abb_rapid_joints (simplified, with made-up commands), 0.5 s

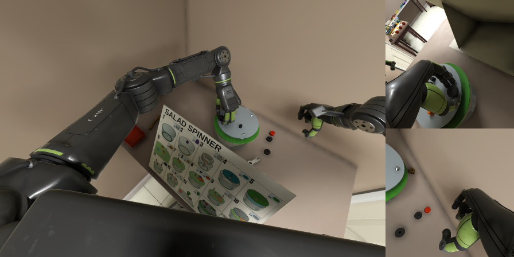R joints 82 81 -90 120 58 -56 48, 455 -349 165, 0 0 -100, 100 0 0, 30, tips 16 16 107, 16 77 108, 6 44 75, -10 40 66, -21 40 59. L joints 79 -1 -81 47 113 -94 -97, 474 -57 140, 0 0 -100, 82 58 0, 31, tips 16 -23 124, 24 -69 125, 7 -70 125, -10 -41 58, -22 -41 52. Torso joints 447. Base. Head 9 56. Camera 94 7 604, 55 9 -83, 15 -99 0
T_ROB_R: MoveAbsJ [81.9,81.1,-89.9,119.6,58.0,-56.1,48.4], v10, fine, tool0;
T_ROB_R: g_MoveTo 29.5;
T_ROB_R: Set_thumb [15.6,16.2,106.8];
T_ROB_R: Set_index [16.0,77.4,107.6];
T_ROB_R: Set_middle [6.1,44.0,74.7];
T_ROB_R: Set_ring [-9.7,40.4,66.1];
T_ROB_R: Set_little [-21.1,39.5,59.2];
T_ROB_L: MoveAbsJ [79.0,-0.9,-81.5,46.8,112.8,-93.6,-97.1], v10, fine, tool0;
T_ROB_L: g_MoveTo 31.1;
T_ROB_L: Set_thumb [16.0,-23.4,124.3];
T_ROB_L: Set_index [24.3,-69.4,125.4];
T_ROB_L: Set_middle [6.5,-69.6,125.3];
T_ROB_L: Set_ring [-10.1,-41.1,58.2];
T_ROB_L: Set_little [-22.0,-41.3,52.2];
Set_torso [447.1];
Set_base [0.0,0.0,0.0];
Set_head [8.6,56.0];

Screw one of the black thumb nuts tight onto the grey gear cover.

T_ROB_R: MoveAbsJ [81.9,81.0,-89.9,119.7,58.0,-56.3,48.5], v10, fine, tool0;
T_ROB_R: g_MoveTo 29.3;
T_ROB_R: Set_thumb [16.2,16.9,106.9];
T_ROB_R: Set_index [15.7,77.7,107.8];
T_ROB_R: Set_middle [6.1,44.4,74.4];
T_ROB_R: Set_ring [-9.8,40.2,65.8];
T_ROB_R: Set_little [-20.8,39.5,59.2];
T_ROB_L: MoveAbsJ [77.6,9.3,-81.4,63.8,110.9,-77.3,-72.5], v150, fine, tool0;
T_ROB_L: g_MoveTo 31.0;
T_ROB_L: Set_thumb [15.2,-24.1,124.6];
T_ROB_L: Set_index [23.3,-69.8,125.5];
T_ROB_L: Set_middle [6.5,-70.1,125.3];
T_ROB_L: Set_ring [-10.0,-40.4,65.7];
T_ROB_L: Set_little [-20.8,-38.7,58.6];
Set_base [0.1,0.1,0.0];
